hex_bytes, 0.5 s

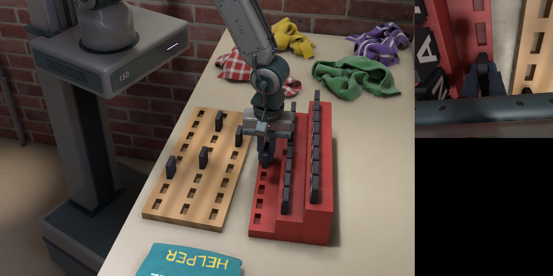R 121 770 922, 0 100 0, -98 0 18, 13. Base. Camera 821, -2 61 79, 100 3 0

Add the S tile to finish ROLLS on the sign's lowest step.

8078216AF7FE80180DBA0800800800
